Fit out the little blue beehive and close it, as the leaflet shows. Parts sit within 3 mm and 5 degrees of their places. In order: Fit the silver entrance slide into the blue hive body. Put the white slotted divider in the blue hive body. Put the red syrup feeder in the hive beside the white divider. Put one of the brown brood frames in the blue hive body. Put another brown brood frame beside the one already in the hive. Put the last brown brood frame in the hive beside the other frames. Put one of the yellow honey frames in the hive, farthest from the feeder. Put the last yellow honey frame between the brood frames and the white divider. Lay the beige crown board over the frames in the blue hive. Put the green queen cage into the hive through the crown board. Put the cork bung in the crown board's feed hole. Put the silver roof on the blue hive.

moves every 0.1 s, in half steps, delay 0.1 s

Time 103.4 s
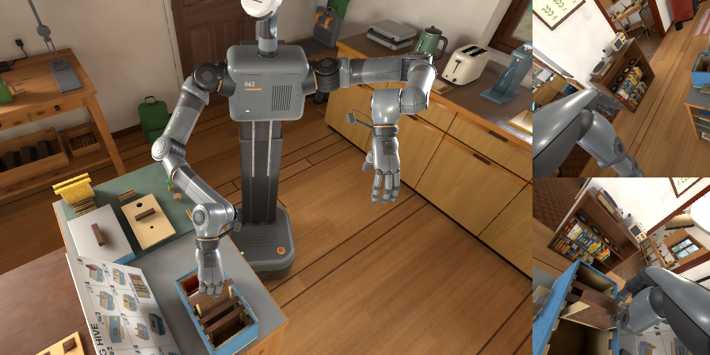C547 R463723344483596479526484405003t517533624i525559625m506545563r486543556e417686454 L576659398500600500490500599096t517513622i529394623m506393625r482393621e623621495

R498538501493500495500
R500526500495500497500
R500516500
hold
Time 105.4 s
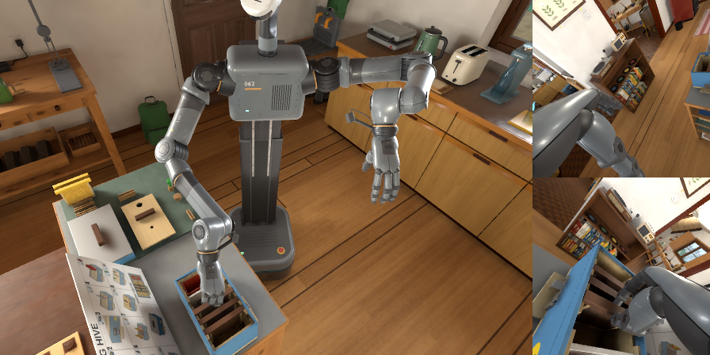C547 R463736344481597483532489406003t517533624i525559625m506545563r486543556e418687454 L576659398500600500490500599096t517513622i529394623m506393625r482393621e623621495

R500508500
R500504503
hold
R500500500
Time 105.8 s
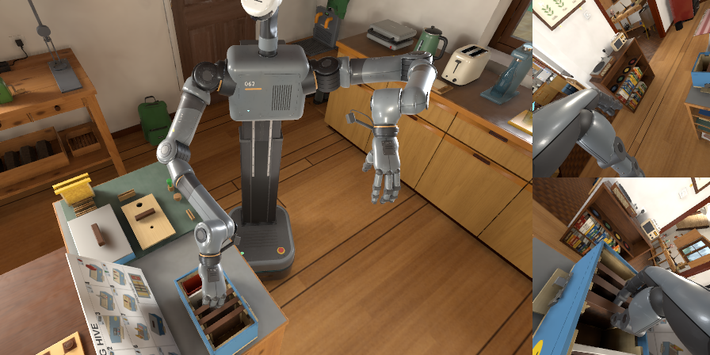C547 R463738345479597485532492405003t517533624i525559625m506545563r486543556e420686452 L576659398500600500490500599096t517513622i529394623m506393625r482393621e623620495

hold
Rt501507498i499493498
Rt500502499i500498499
R498498501t500499500i500501500
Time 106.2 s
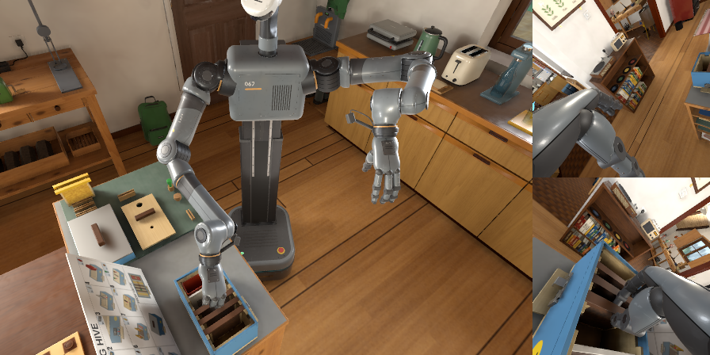C547 R463738344479597485532492405003t516532624i525559625m506545563r486543556e420686452 L576659397500600500490500599096t517513622i529394623m506393625r482393621e623620495

R498496501i500502500
R500496500t500498500i500502500
Rt500498500i500502500
R500494500t500496500i500504500
